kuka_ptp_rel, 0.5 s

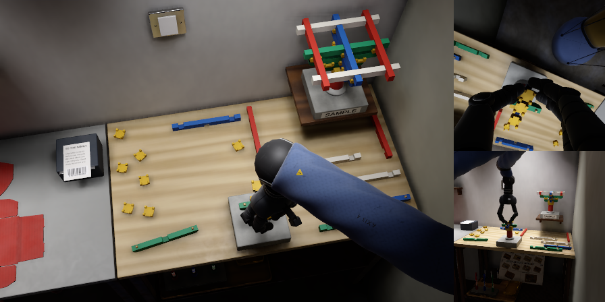R joints 133 45 -126 127 -68 23 30, 601 -241 186, -3 4 -100, -73 68 5, 13, tips 0 -21 176, 15 7 176, -15 24 178. Torso joints 574. Base. Camera 169 -285 1343, 44 15 -88, 30 -95 -1

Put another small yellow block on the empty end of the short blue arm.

PTP_REL {A1 -0.48, A2 1.47, A3 0.08, A4 1.09, A5 1.38, A6 -2.47, A7 -1.54}
GRIP(0.0)
